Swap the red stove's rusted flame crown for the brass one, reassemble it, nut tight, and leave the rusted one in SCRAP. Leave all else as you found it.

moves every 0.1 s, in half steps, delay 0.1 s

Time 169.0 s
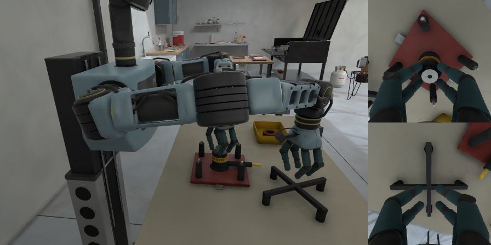C521 R579590393500600500471500596024t519480631i519520631m481520631r481481631e515525352 L530591430500600500442500582026t518521632i519479631m481479631r481521631e536532506

L498498500502364500500
L498498500500364500500
L498498500500364498500
L498500500500364498500
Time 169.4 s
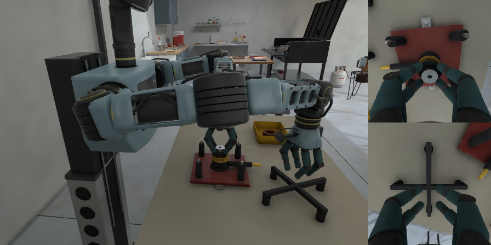C521 R579590393500600500471500596024t519480631i519520631m481520631r481481631e515525352 L530591430500600500401500514025t518521631i519480631m481479631r481520631e535530506

L498500500502364500500
L498500500500364500500e498486500
L498498500500364500500
L498498500500364500500
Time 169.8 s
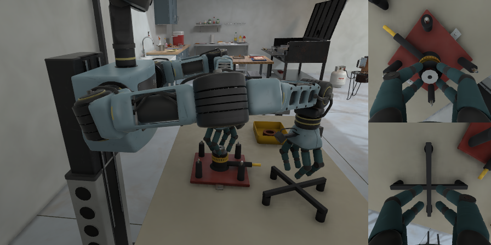C521 R579590393500600500471500596024t519480631i519520631m481520631r481481631e515525352 L530591430500600500422500437025t518521631i519480631m481479631r481520631e535529506

L498498500502364500500
L498500502502364500500
L498500500502364500500
L496498501500364498500
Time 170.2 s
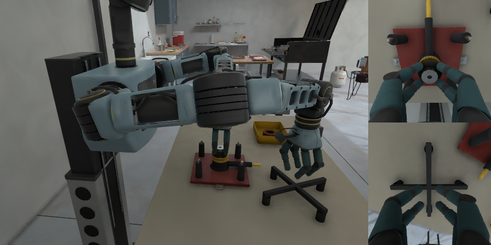C521 R579590393500600500471500596024t519480631i519520631m481520631r481481631e515525352 L530591430499600500492500400025t518521631i519480631m481480631r481520631e535527506

L496498501500364498500e496480499
L496498501500364500500
L498500500502364500500
L500500500502364500500
